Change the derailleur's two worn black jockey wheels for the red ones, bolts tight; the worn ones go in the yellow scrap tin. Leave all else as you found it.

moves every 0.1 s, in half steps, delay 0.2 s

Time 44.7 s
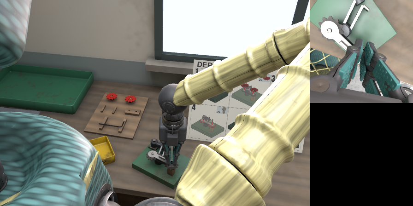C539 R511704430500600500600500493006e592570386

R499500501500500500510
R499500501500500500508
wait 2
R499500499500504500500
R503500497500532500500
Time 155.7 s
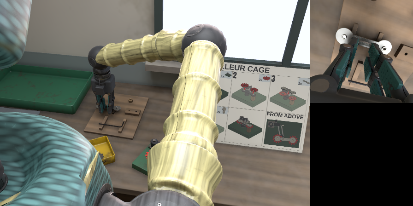C539 R448716509500600500598500481023e529609435

R530442447500508500500e556450477
R542442425499510501500e569438468
R552448409497512500500e577438460
R555456401497514500500e579444455
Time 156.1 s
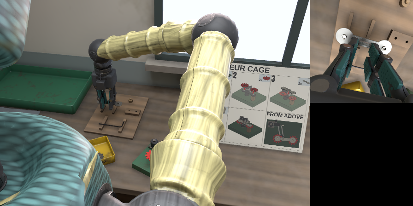C539 R452705502500600501597500477023e537600432

R557466397497514500500e582450450
R558470395497514500500e578456448
R558474395497516500500e575460445
R558478395497516500500e572464443
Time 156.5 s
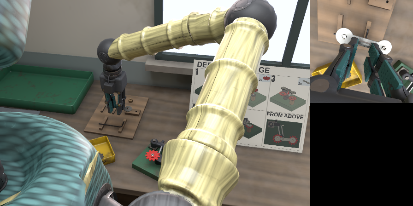C539 R462696484500600501595501469023e555586422

R559482394496516498500e571468441
R559484394497516500500e568472438
R558488393499514499500e568478435
R555496395499514499500e564486437
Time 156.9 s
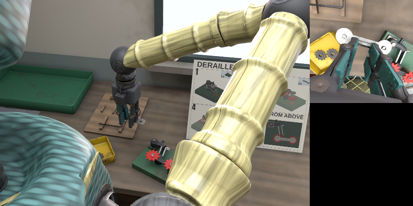C539 R475691461500600501591501458023e571578409

R554504402497512500500e561494439
R546516415497510500500e551504452
R539528430497508500500e536512466
R525538454499506499500e522518485
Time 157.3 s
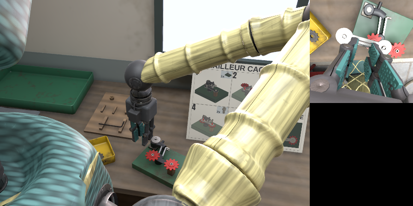C539 R487689438500600501586501448023e586574394

R512540475499504499500e510522502
R505534490
R500524497
R499512499
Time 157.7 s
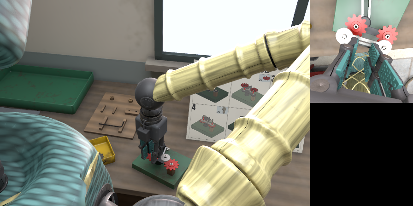C539 R495697425500600500583500443023e592578390

hold
R500500500
hold
hold
hold
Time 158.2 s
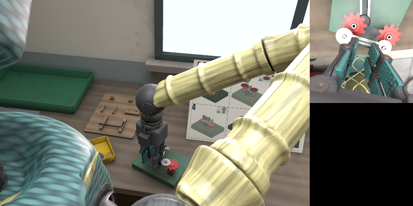C539 R495701425500600500582500443023e591579392

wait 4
R506498503
R513500507
R517500509
R520500509
R514502506
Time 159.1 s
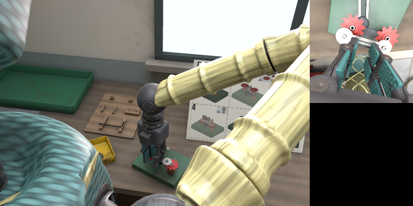C539 R496700425500600500582500443023e592579391

R507506504
R501506501
R500506500
hold
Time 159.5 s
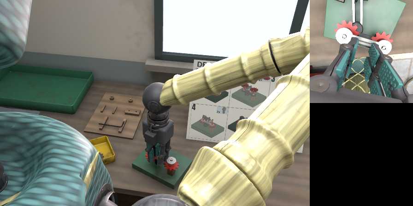C539 R500701427500600500582500443023e594580389

R500504500
hold
R497504500
Re503508500
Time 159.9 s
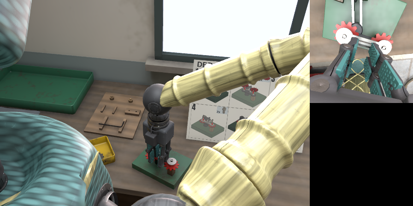C539 R500702427500600500582500443023e594580389

R500502500
hold
R500500500
hold
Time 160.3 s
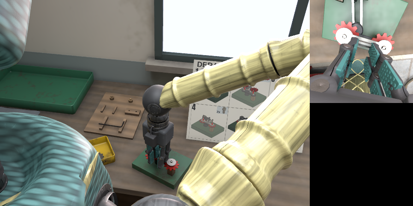C539 R500703427500600500582500443023e594582389

hold
hold
hold
hold
R499504501
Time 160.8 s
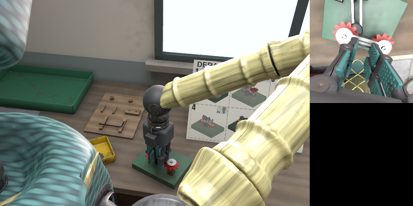C539 R500703427500600500582500443023e594582389

R499508501
R499506499
R499504499
hold
hold
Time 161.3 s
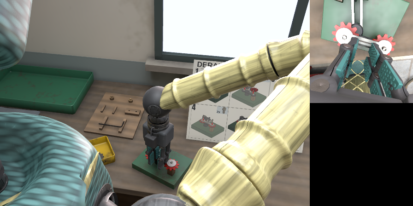C539 R500705427500600500582500443023e594582390

hold
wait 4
R500500500500500500510
R500500500500500500508
hold
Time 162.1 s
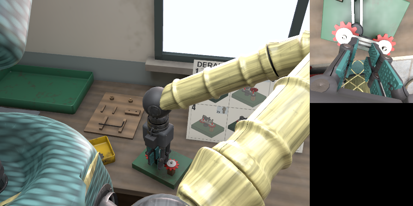C539 R500705427500600500582500443023e594582390

R500492500
R500480500500500500483
R506472500500490500500
R517470503500474500500
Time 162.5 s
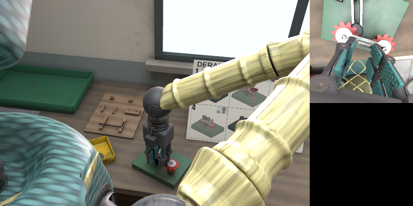C539 R500704427500600500582500443031e594582390

R532480508500456500500e522496468
R545492513500440500500e535510461
R542508510500444500500
R528522506500460500500
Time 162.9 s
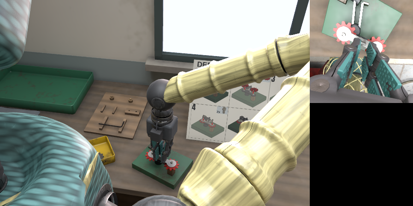C539 R504698428500600501592500460014e597579384

R513524505499478499500
R503520500499492499500
R499514499
R500506500500500500486
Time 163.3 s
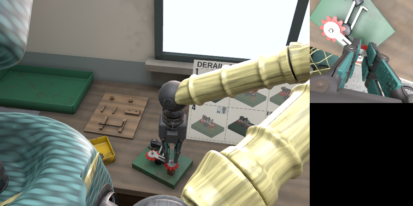C539 R511702430500600500600500491014e601582381

hold
hold
hold
hold
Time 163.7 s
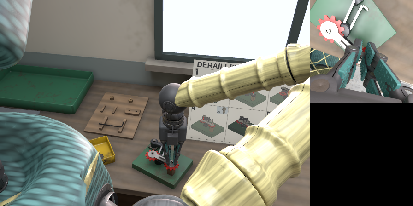C539 R511704430500600500600500492007e601583382

R501500499501522499500e509506495
R506500497501554499500
R507500496500580500500
R509500495500594500500e509504489
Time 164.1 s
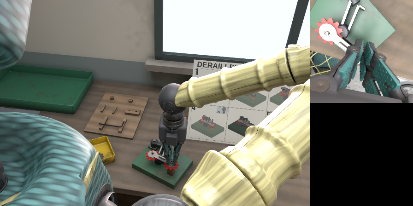C539 R511704430500600500598500479006e601583381

R509500492500598500500e512508486
R506500489500600500500e509506489
R505500487499600499500e504502493
R502500487499600499500e506504494
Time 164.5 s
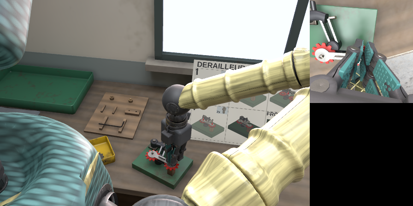C539 R513704428500600500568501426006e603584379

R499500487499598499500e504502496
R497500489499596501500e506506494
R495500489499596501500e504506496
R495500489500596500500e500504500
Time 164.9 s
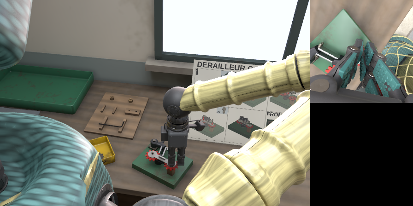C539 R514704426500600501488501401006e605585377

R490500490499596499500e503504503
R489500491499596501500e500504503
R489500494499596501500e498504504
R487500495499598501500e496506507
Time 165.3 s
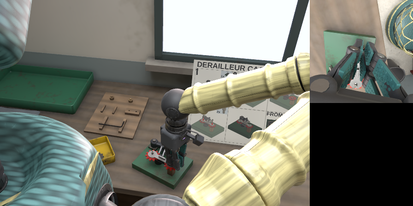C539 R513704423501600501424501435006e605586377

R486500497499598501500e498506507
R486500500500596500500e495506510
R487500501500596500500e497506508
R487500504500596500500e497506508
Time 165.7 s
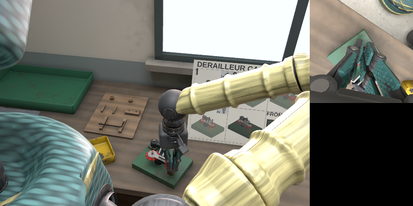C539 R510704423500600500400500504006e605587378

R489500505501596501500e498506507
R490500507501592501500e501506504
R493500507501584501500e498504504
R494500506500560500500e498502504
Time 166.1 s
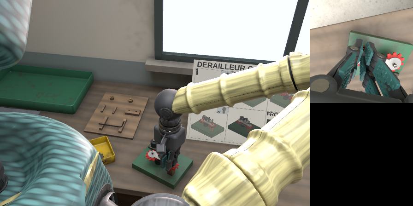C539 R508704423501600500423501563006e603588380

R497500503499526501500
hold
hold
R499500499500500500510
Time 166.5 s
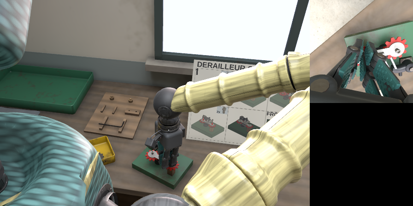C539 R507704425500600500457500591006e603588381

R499500499500500500508
hold
hold
R500500500500492500500
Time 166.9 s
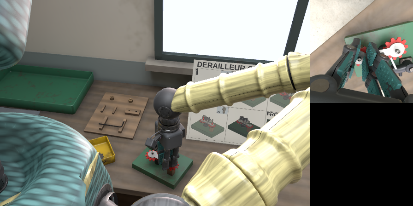C539 R507704424500600500457500590015e603589381

R502500496500462500500
R503498494500432500500e503496494
R507498493500414500500
R510500493500406500500e509496489
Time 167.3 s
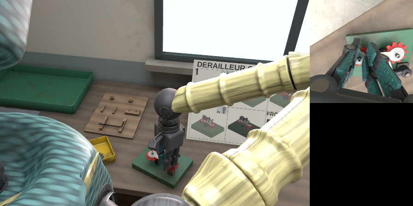C539 R507704424500600500446500584015e603588381

R509500495500404500500e507498490
R510500496500404500500e503496492
R510500499500404500500e503494492
R510498502500404500500e507496490
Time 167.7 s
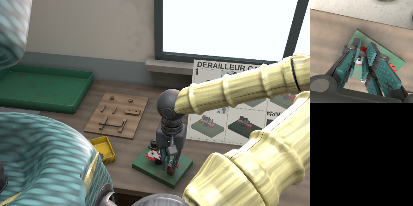C539 R509704423500600500405500530015e604587379

R510500502500404500500e504496493
R510500505500402500500e502494496
R508500509500402500500e500494497
R505500509500404500500e497494500
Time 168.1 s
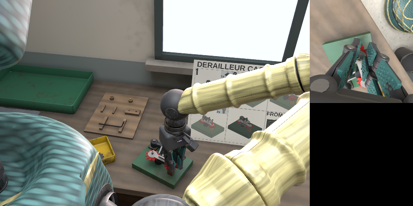C539 R512704423500600500409500458015e605587377

R505500509500404500500e496496501
R504498510500402500500e499496501
R500498511500402500500e498496504
R498500513500404500500e496496507
